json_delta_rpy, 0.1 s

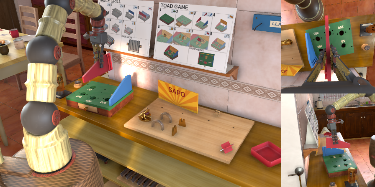R 695 65 239, -10 3 -99, 42 91 -1, 11. Base. Camera -697 -598 829, 85 27 -46, 27 -96 -6

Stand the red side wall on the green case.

{"arm": {"position": {"x": 9.0, "y": 20.8, "z": -6.3}, "rotation": {"roll": 0.2, "pitch": 0.5, "yaw": 2.7}, "grip": 0.00}}
